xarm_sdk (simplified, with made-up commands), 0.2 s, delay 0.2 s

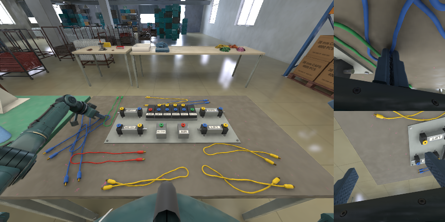R 334 -471 340, 34 0 -94, 0 100 0, 110. L 643 413 19, 45 -28 -84, 53 85 0, 3. Base. Head 0 39. Camera 115 0 494, 78 0 -63, 0 -100 0
right.set_servo_cartesian([334.4, -470.9, 339.9, 179.9, 19.9, -179.8])
right.set_gripper_position(850)
left.set_servo_cartesian([642.8, 413.4, 18.9, -179.8, 32.3, 148.4])
left.set_gripper_position(24)
base.move(0.0, 0.0, 0.0)
head.move(0.0, 39.1)

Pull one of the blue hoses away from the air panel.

right.set_servo_cartesian([334.3, -471.1, 340.0, 179.8, 19.9, -179.8])
left.set_servo_cartesian([650.7, 390.7, 91.0, -180.0, 37.0, 150.1])
left.set_gripper_position(3)
base.move(-0.2, 0.0, 0.0)
